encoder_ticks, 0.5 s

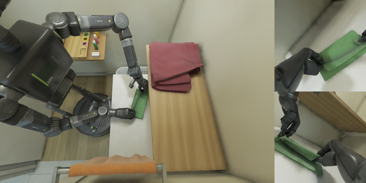R joints 5 7 -42 79 -89 -22 109, 477 24 44, 65 30 -70, 70 11 71, 0, tips 16 39 126, 23 51 126, 4 49 126, -13 47 122, -28 49 109. L joints 73 43 -112 90 44 -40 74, 484 206 48, -16 -8 -98, -99 5 15, 0, tips 15 -45 123, 24 -58 126, 5 -46 121, -10 -43 56, -22 -42 51. Torso joints 384. Base. Camera 551 -192 987, -10 38 -92, 95 31 3
2108,2123,1568,2952,1040,1794,3283,0,16,39,126,23,51,126,4,49,126,-13,47,122,-28,49,109,2877,2538,776,3076,2551,1596,2894,0,15,-45,123,24,-58,126,5,-46,121,-10,-43,56,-22,-42,51,384,0,0,2048

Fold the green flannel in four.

2144,2144,1551,2993,1258,1789,3109,0,19,72,110,19,32,118,5,40,121,-13,47,122,-28,49,109,2865,2557,798,3100,2475,1594,2945,0,18,-63,113,21,-43,120,5,-44,120,-10,-44,56,-21,-42,51,385,0,0,2048
